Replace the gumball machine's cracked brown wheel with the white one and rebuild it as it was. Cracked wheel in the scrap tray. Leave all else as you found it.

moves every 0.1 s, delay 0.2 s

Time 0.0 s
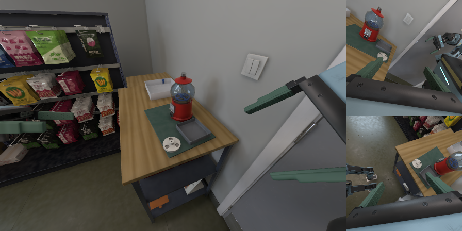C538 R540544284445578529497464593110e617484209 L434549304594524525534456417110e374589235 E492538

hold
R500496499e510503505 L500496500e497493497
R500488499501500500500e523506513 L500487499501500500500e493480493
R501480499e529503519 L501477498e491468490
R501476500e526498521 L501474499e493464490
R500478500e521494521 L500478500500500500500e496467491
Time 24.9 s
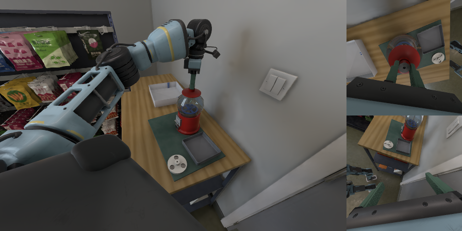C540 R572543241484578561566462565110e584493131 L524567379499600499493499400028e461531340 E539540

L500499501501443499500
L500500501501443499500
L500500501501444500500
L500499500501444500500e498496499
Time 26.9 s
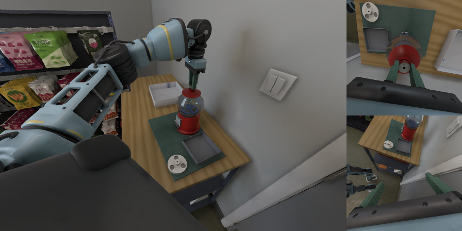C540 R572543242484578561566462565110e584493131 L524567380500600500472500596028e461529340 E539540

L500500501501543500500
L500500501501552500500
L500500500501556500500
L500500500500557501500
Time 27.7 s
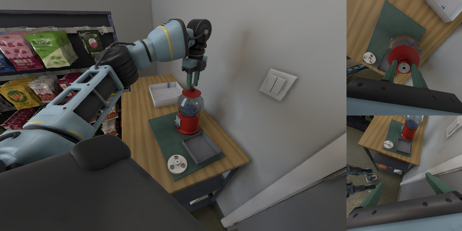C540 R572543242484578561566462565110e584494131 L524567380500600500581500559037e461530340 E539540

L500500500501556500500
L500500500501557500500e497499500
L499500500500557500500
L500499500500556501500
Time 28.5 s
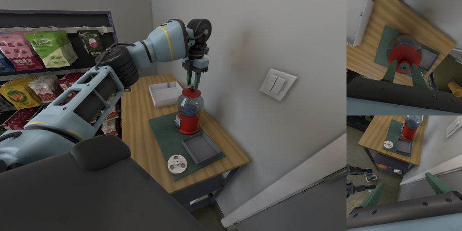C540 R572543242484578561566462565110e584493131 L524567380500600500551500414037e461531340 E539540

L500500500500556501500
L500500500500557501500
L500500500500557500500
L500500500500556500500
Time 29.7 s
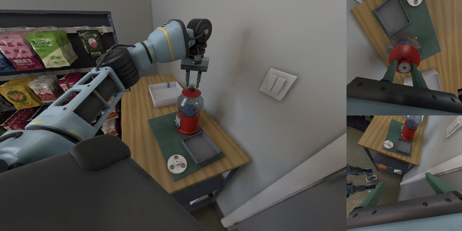C540 R572543241484578561566462565110e584494131 L524567380500600500408500540037e461531340 E539540

L500500500500506500500
L500500500500479500500
L500500500500459500500
L500500500500448500500
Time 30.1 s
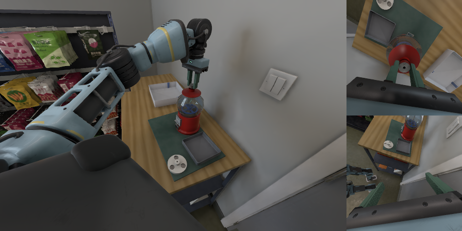C540 R572543241484578561566462565110e583494131 L524567380500600500435500576028e461532340 E539540

L500500500500444499496
L500500500500444499500e499496500
L500500500500444499500
L500500500500444499500
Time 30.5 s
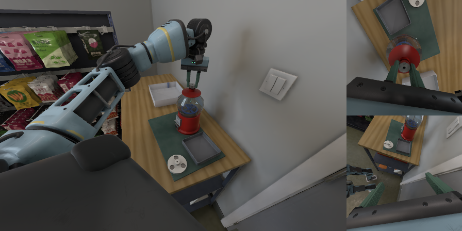C540 R572543241484578561566462565110e584494131 L524567380499600500401499516028e461532340 E539540

L500500500500444499500
L501500500500443499500
L501500500500444499500
L501500500501444499500
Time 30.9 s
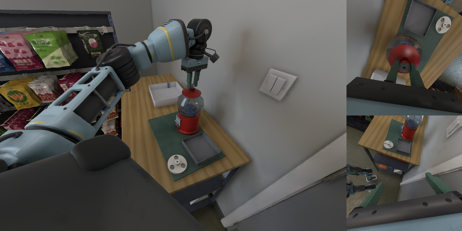C540 R572543242484578561566462565110e584493131 L524567380499600499422499438028e461531340 E539540

L501500500501443499500
L500500500501444499500
L501500500501443499500
L501500501501443499500
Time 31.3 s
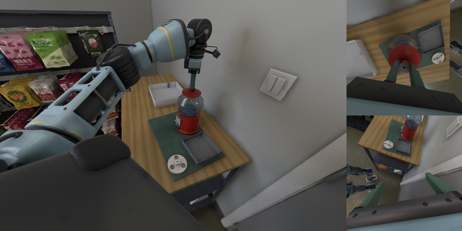C540 R572543242484578561566462565110e584493131 L524567379499600499494499400028e462531340 E539540

L501500501501444499500e499496500
L501500501501444499500
L500500501501444499500
L500500501500444499500
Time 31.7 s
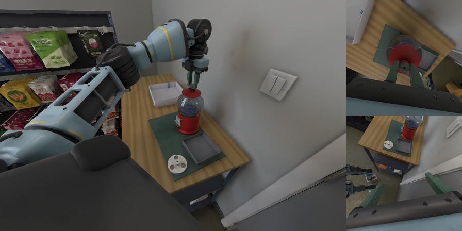C540 R572543242484578561566462565110e584494131 L524567380500600499570500429028e461530340 E539540

L500500501500444499500
L501500501500443499500
L500500501500443499500
L500500501500444499500
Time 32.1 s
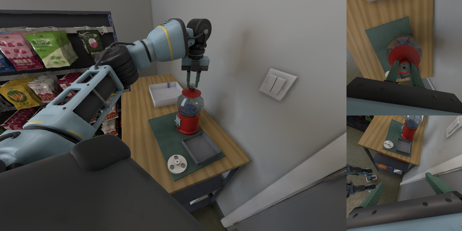C540 R572543242484578561566462565110e584494131 L524567380500600500600500504028e461530340 E539540

L500500501500444499500
L500500501501444499500e499496500
L500499501501443499500
L500499500501445499500
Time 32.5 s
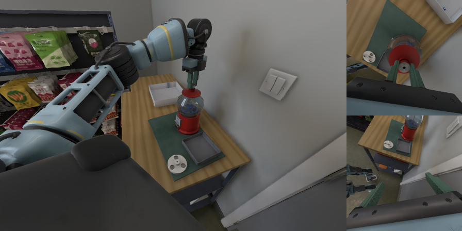C540 R572543242484578561566462565110e584494131 L524567380500600500564501577028e461530340 E539540

L500498500501453499500
L500497500501463499500
L500497500501479499500
L500497500501492500500
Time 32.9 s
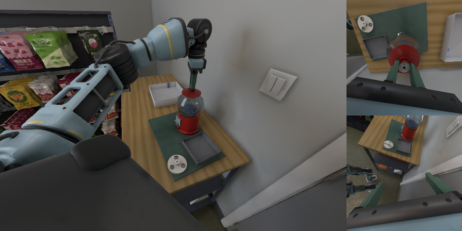C540 R572543242484578561566462565110e584493131 L524567379500600500491500600028e461529340 E539540

hold
hold
L500497500501515500510
L500497500501531500509
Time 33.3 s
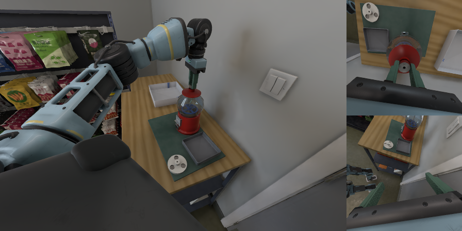C540 R572543242484578561566462565110e584493131 L524567379500600500472500596028e461529340 E539540

L500499500500543500500
L500502500500551501500
L500502501500555501500
L500501500500556501500
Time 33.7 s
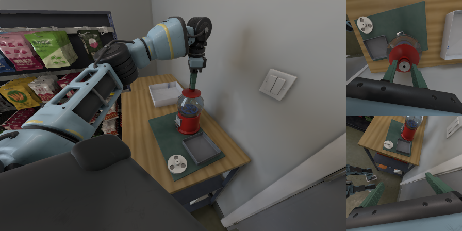C540 R572543242484578561566462565110e584494131 L524566380500600500511500599037e461529340 E539540

L500500499500557500500
L500500499501557500500
L499501500501556500500
L500501501500556501500e500499499
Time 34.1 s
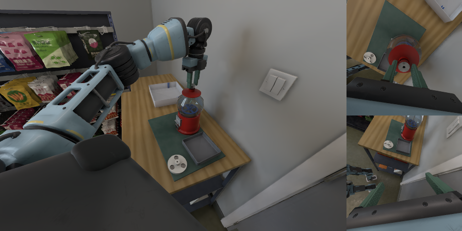C540 R572543242484578561566462565110e584494131 L524566380500600500581500559037e461530340 E539540

L500500501500557501500
L500500500500556500500
L500500499500556500500
L500501500500557501500
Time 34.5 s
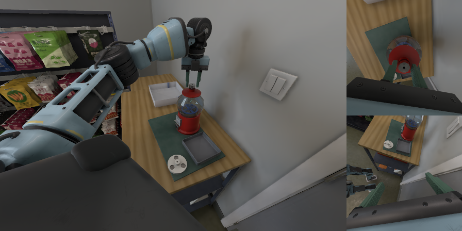C540 R572543241484578561566462565110e584493131 L524566380500600500598500479037e461529340 E539540

L500500500500556501500
L500500500500556500500
L500500500500556500500
L500500500500557500500
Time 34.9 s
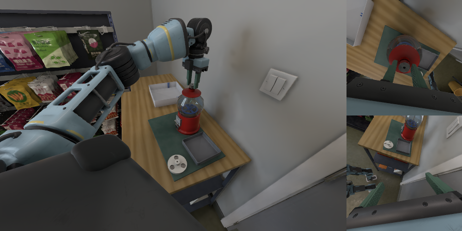C540 R572543241484578561566462565110e584494131 L524567380500600500550500414037e461530340 E539540

L500500500500556500500
L500500500500556500500
L500500500500557500500
L500501500501556500500
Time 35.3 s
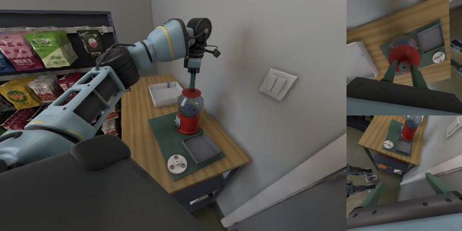C540 R572543241484578561566462565110e584494131 L524567380500600499470500405037e461531340 E539540

L500501500501556501500
L500500500500556501500e501496499
L500500500500556501500
L500500500500556500500
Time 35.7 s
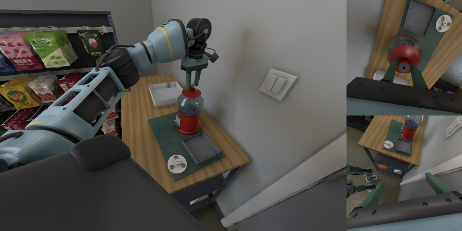C540 R572543241484578561566462565110e584494131 L524567380500600500409500459037e461532340 E539540

L500501500500556500500
L500500501500555500500
L500500500500547501500
L500500500500535501488
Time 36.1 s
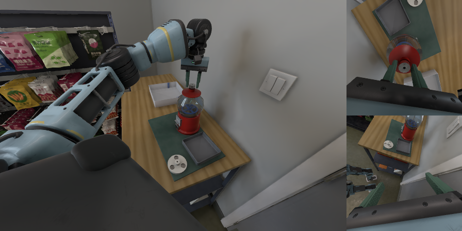C540 R572543242484578561566462565110e584493131 L524567380500600500408500540037e461531340 E539540

L500500500500507500500
L500500500500479500500
L500500500500459500500
L500500500500448499500
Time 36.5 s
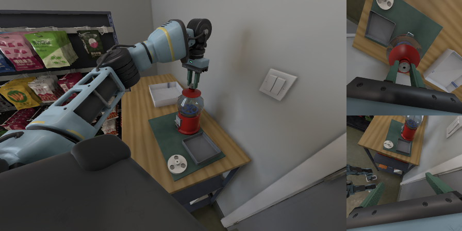C540 R572543242484578561566462565110e584493131 L524567380500600500435500576028e461532340 E539540

L500500500500444499496
L500500500500444499500
L500500500500443499500
L500500500500444499500
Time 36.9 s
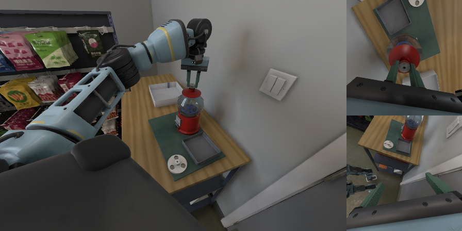C540 R572543242484578561566462565110e584493131 L524567380500600500401500517028e462532340 E539540

L500500500500444499500e499496500
L501500500500443499500
L501500500500444499500
L501500500501444499500
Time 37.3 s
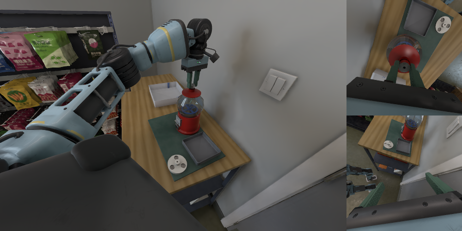C540 R572543242484578561566462565110e584493131 L524567380499600500422499438028e462531340 E539540

L501500500501443499500
L501500500501444499500
L501500500501444499500
L501500501501443499500
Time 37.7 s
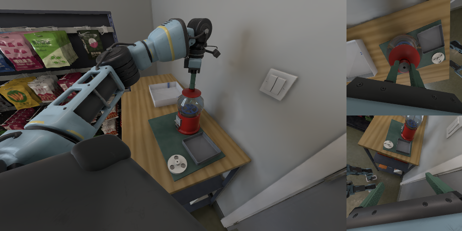C540 R572543241484578561566462565110e584493131 L524567379499600499494499400028e462530340 E539540

L501500501501443499500
L501500501501444499500
L501500501500444499500
L500500501500443499500e498497500
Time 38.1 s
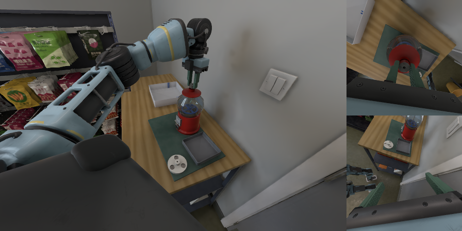C540 R572543242484578561566462565110e584494131 L524567380500600499570500428028e461530340 E539540

L500500501501444499500
L500500501500443499500
L500500501500443499500
L500500501500443499500
